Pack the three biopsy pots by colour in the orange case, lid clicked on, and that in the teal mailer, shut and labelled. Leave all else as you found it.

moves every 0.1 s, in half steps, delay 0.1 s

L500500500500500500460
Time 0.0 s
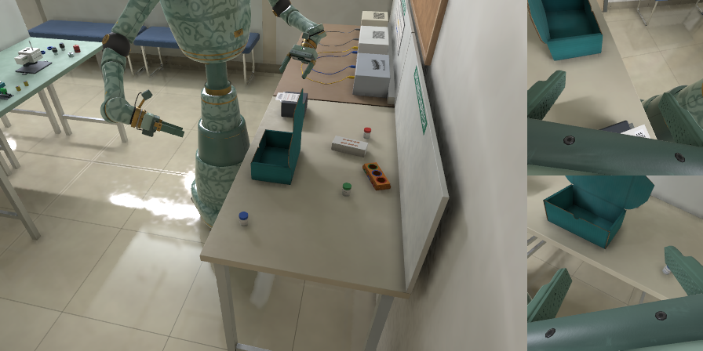C539 R428670516590543506526457413110e366618579 L524671631449557436423503564110e517629729

R514496498504504500500 L500500500489508485460
R537492494511510504500 L500500496474520462460
R567490491518516505500 L498500492463528440488
R596486489520520504500 L500500487455532422500
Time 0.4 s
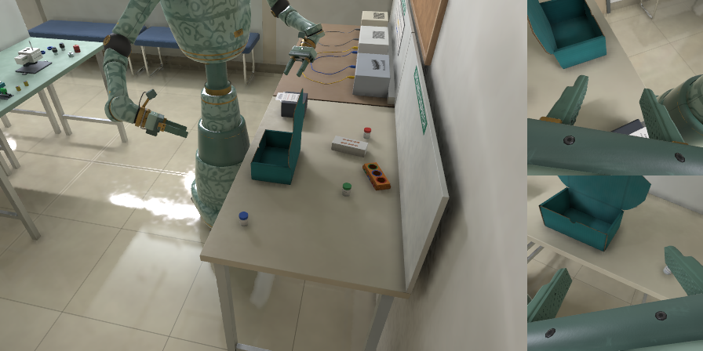C539 R435669515590544503521464409110e368620579 L524671630456559432436532570060e513631730

R614484489520518506500 L500504485456536410500e444522512
R622486492523514507500 L500506485463536405500e442522509
R622492497523510507500 L502508486471536403500e449516508
R625494504521508508500e569518468 L503510488476540399500e456512509
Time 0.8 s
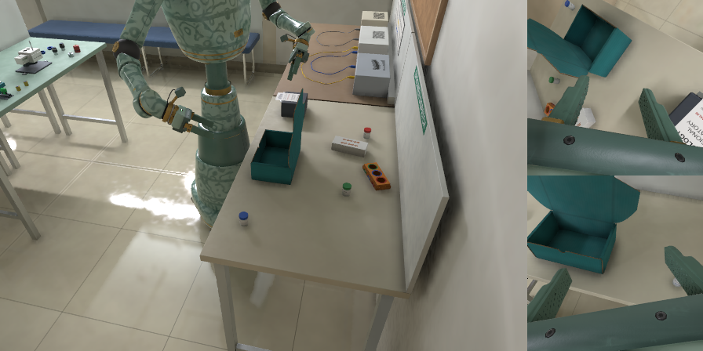C539 R460666514588548501512481403110e378624575 L524673627478561424494577563060e502635732

R621496510520506511500e570516470 L505512491485542399500
R614496514520506511500 L505516496493544400500
R590498514518506510500 L506520499498548400500
R562500511513506509500 L507524501505550401500
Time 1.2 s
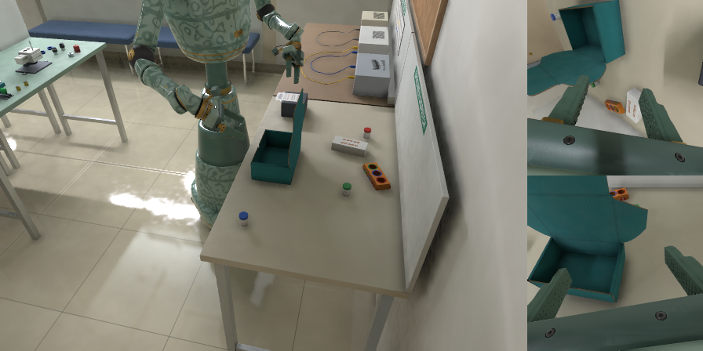C539 R484666516585553505508496400110e392627569 L526676626499563423567558547060e497636735

R534500506509504505500 L506526504510552403500
R512498503503502503500 L505524506514556406500
L506526508519560408500
R498500501 L506526508521560411500
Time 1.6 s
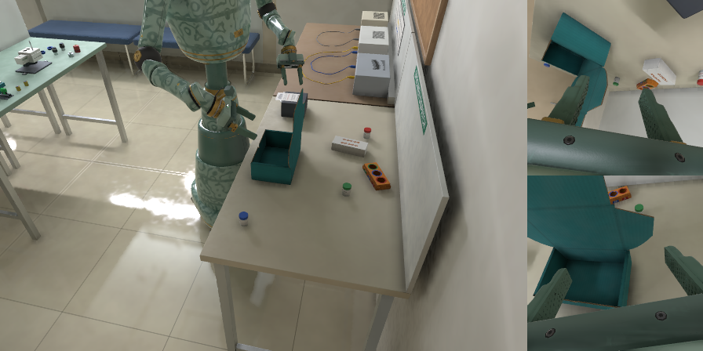C539 R489665517583555505506500400110e395627567 L527682627514566426599493513060e500634737

L504526509522562415500
L500524509525564416500
L495522509525564416500
L493520508525564420500
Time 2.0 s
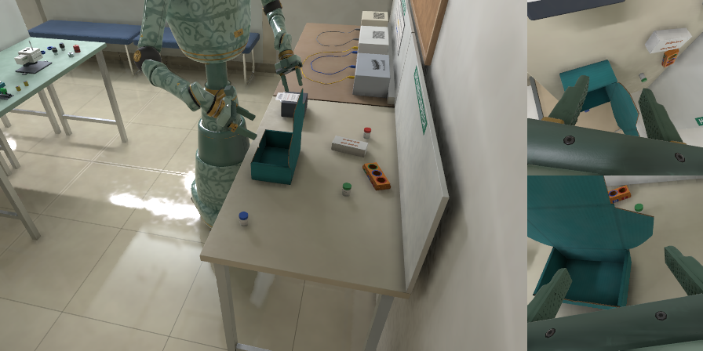C539 R488666517583556505506500400110e395627567 L527687628522567429570438464060e507631737

L489516505524566423500
L486514504524566423500
L483512501524566423500
L480510500525566425500
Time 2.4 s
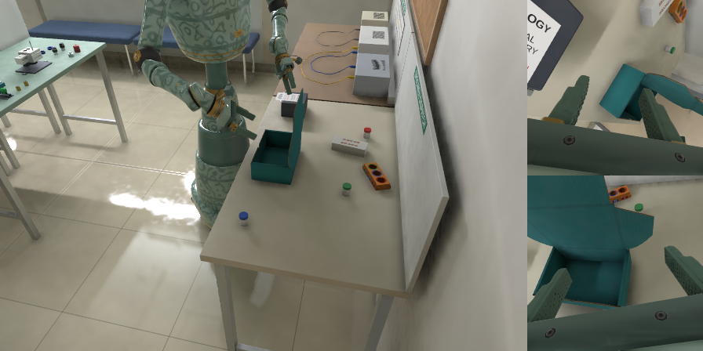C539 R488666517583556505506500400110e395627567 L524691629525565429502426433060e513629736

L478508501525566425500
L478506499525566425500
L479504498527564424500
L479504498526562422500
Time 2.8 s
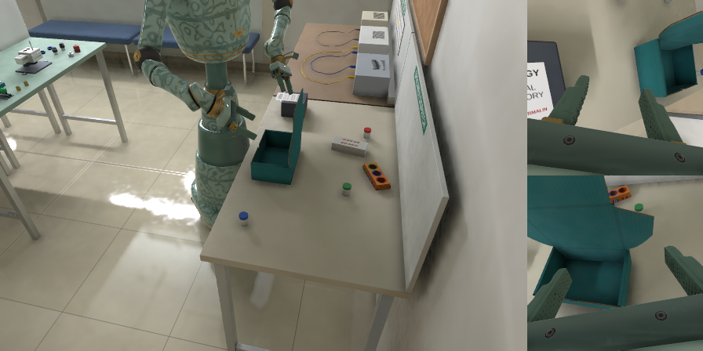C539 R488666517583556505506500400110e395627567 L520692629527564428434458438060e520626733

L484502499524554432500
L491500500521542446500
L496498500514524467500
L498500501505510487500
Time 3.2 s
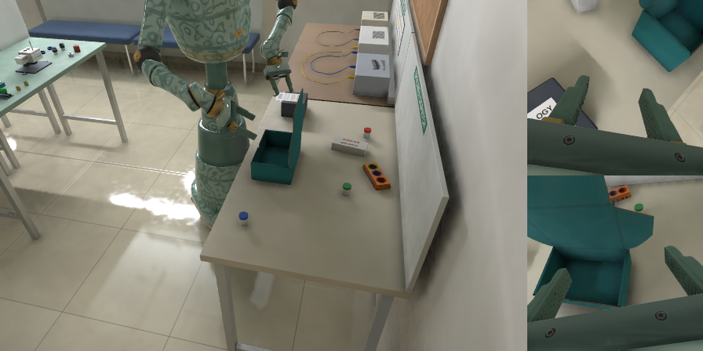C539 R488666517583556505506500400110e395627567 L517692629531563428408499460060e524624729

L500500500501502497500
hold
hold
B501499499
B503495497
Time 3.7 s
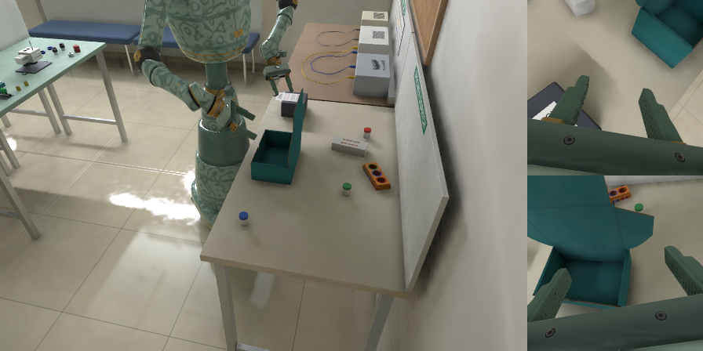C539 R488666517583556505506500400110e395627567 L518692629531563428408500461060e524624728

B507491494
B511486491
B514481487
B516477484
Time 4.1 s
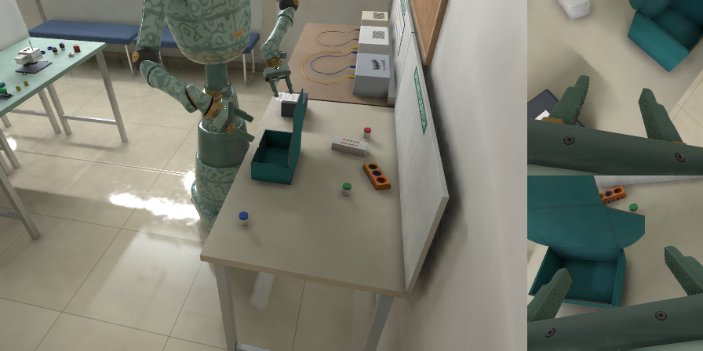C539 R486666510583556504504500400110e393627561 L517692622529562428407500463060e526624719

B519473482
B522469479
B525465477
B527462475
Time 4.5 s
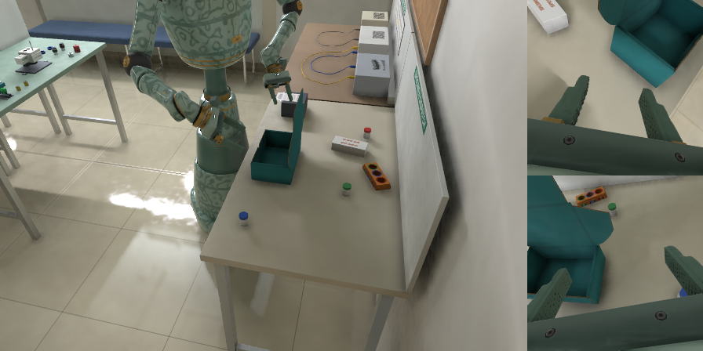C539 R477665493583556499499500400110e387627549 L515692603525562426405500468060e530624698

B529459473
B531457471
B532455469
B533454469
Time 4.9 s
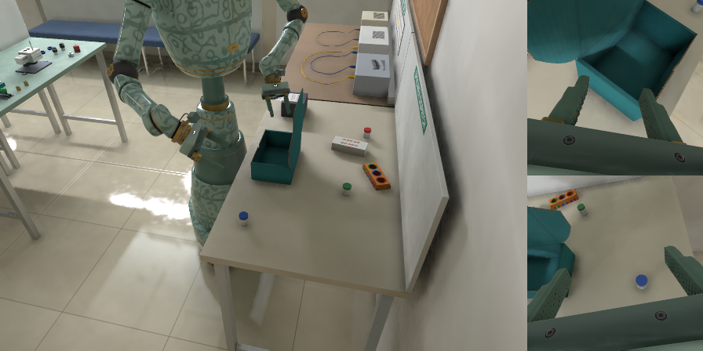C539 R464666469583556492490500400110e378627531 L510692575519563424403500476060e533624668

B534452468
B534451468
B534451467
B534452468
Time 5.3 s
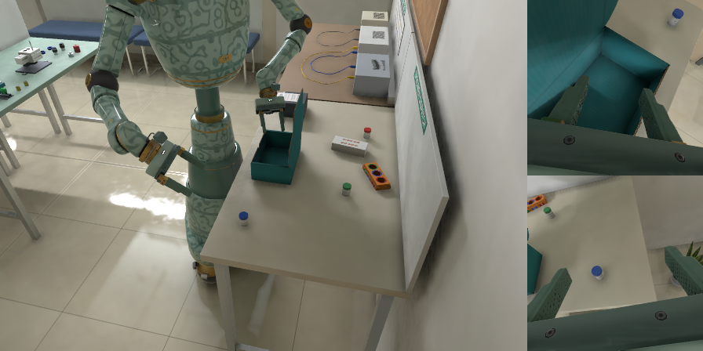C539 R445666442582556484481500402110e366627512 L502692543511563423401500485060e533624633

B533453469
B532454470
B531456470
B529459472
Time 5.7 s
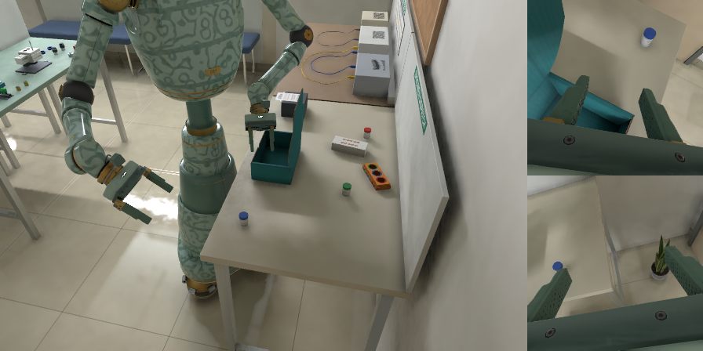C539 R425666418580556477472500404110e353627496 L491692513504563422400500495060e531624601

B528462474
B526464476
B523468479
B520471481
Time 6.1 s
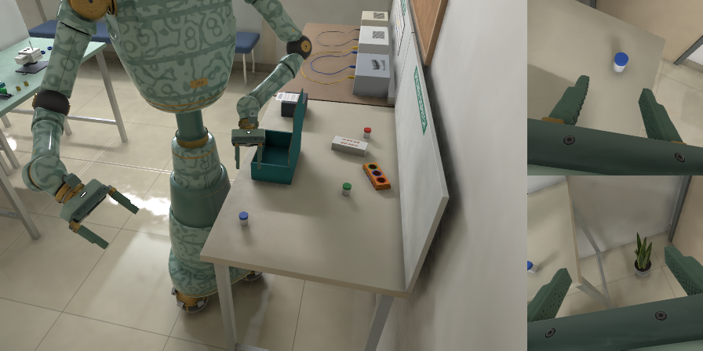C539 R407666400578556471465500406110e341627483 L480692490498563422400500502060e526624575

B518476483
B515480486
B512484490
B508489493
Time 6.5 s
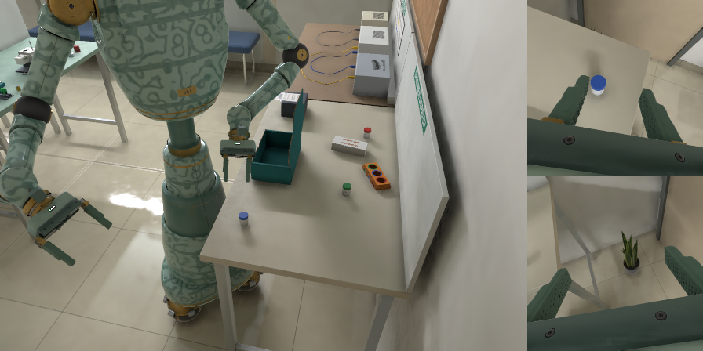C539 R395666389576556467460500408110e334627477 L472692476495563422400500507060e523624561

B504494496
hold
hold
hold
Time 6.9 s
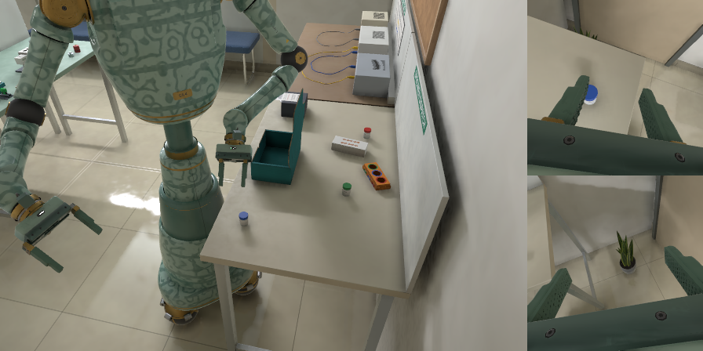C539 R392666387576555466459500409110e333627476 L470692473494563422400500508060e522624558

hold
hold
hold
hold
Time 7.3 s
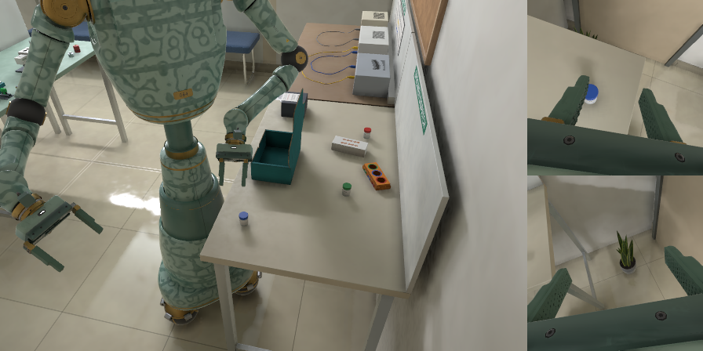C539 R393666387576556466459500409110e333627476 L470692473494563422400500508060e522624558

L511522510498494501500
L521546517496488500500
L529560520496486500500
L531560514496486500500
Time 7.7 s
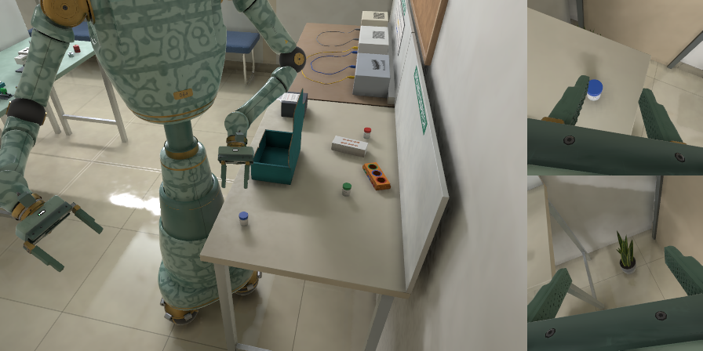C539 R393666387576556466459500409110e333627476 L473699475498561421400500502060e519627562

L522552499496490500500
L512540483498494501500
L503522483
hold
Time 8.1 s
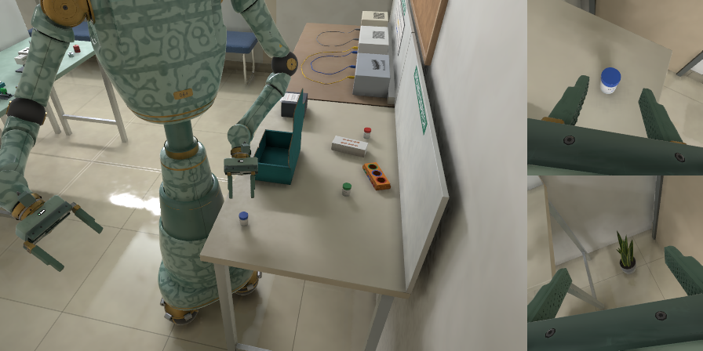C539 R393666387576556466459500409110e333627476 L477709474503559420400499496060e513631561

hold
hold
hold
L502512486
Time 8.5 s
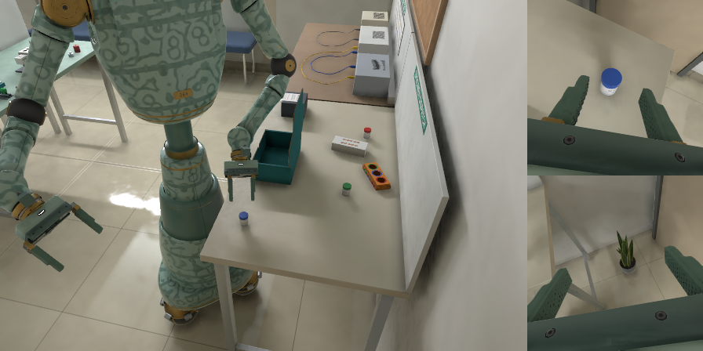C539 R393666387576556466459500409110e333627476 L477709474503560420400499496060e513631560

L505524472
L505530463
L506532464
L505530469499500498500
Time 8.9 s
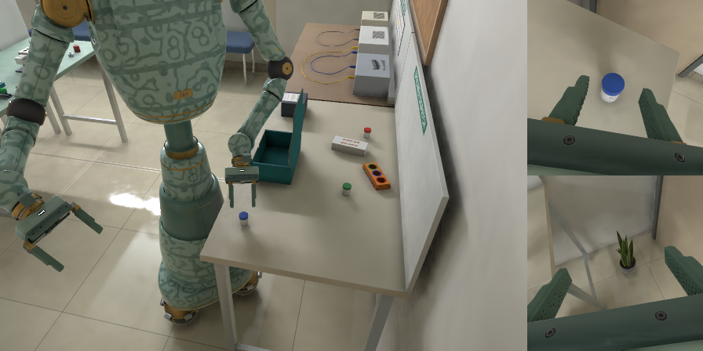C539 R393666387576556466459500409110e333627476 L478714468503559420400500496060e508633554

L504524474
L501514484
hold
hold
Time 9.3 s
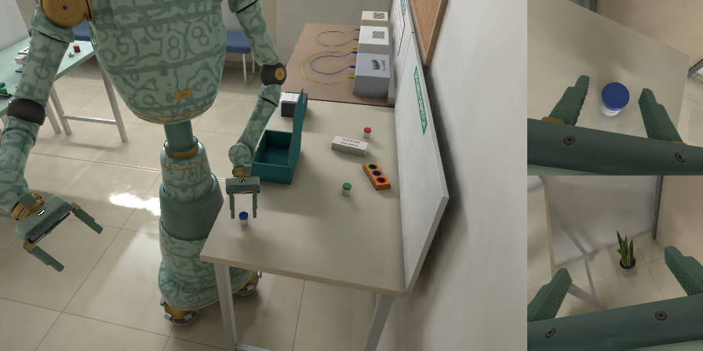C539 R393666387576556466459500409110e333627476 L479719463503559419400500496060e504634550

L501500502500500500460
L501500502500500500460
L501498502500500500460
L501498502500500500470
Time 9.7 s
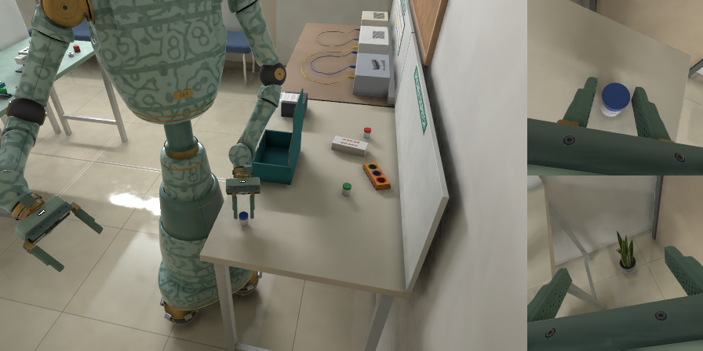C539 R393666387576556466459500409110e333627476 L479719463503559419400500496029e504634550

hold
hold
L500474500
L504444500
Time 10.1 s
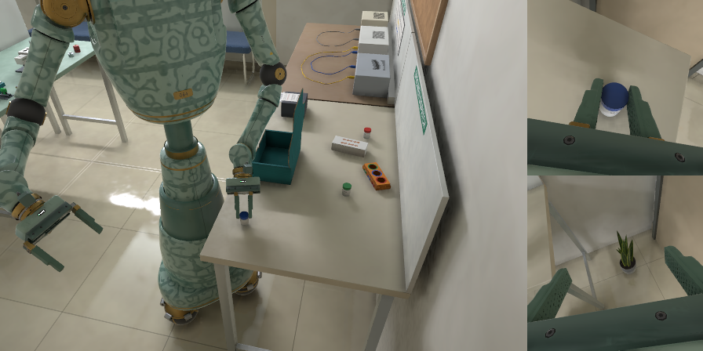C539 R393666387576556466459500409110e333627476 L479717463503559419400500496029e506633551

L521416502500498500500
L537398505500496500500e581454522
L558392506
L575400510500496500500
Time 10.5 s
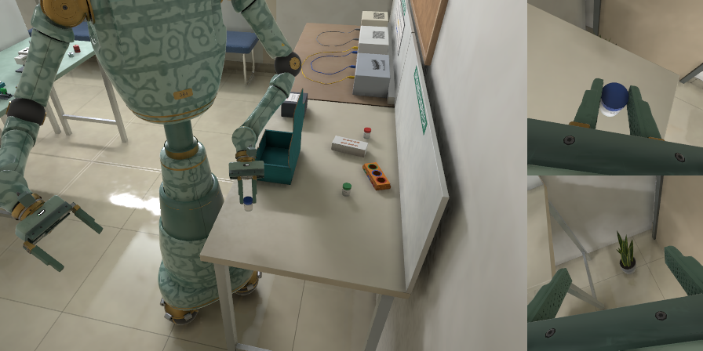C539 R393666387576555466459500409110e333627476 L486697464505560420400500494029e522624556

L587408513500496500500
L593412516500496500500
L598418521500496500500
L600420527498494501500
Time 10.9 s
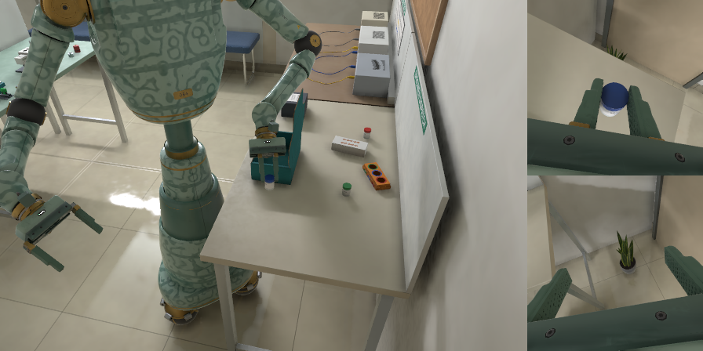C539 R393666387576555466459500409110e333627476 L506679468507560420400500491029e537609564

L600424531497494499500
L598428536497496499500
L598432541497496499500
L600436544497496499500
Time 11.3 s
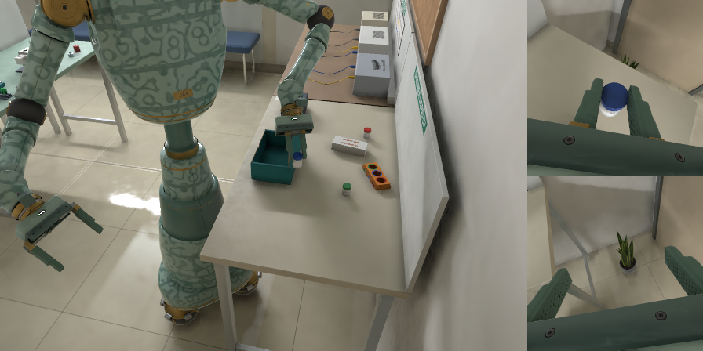C539 R393666387576555466459500409110e333627476 L527663475510559420401500487029e545592577

L600440549497494499500
L601444553
L597448552498496501500
L591454549500494500500
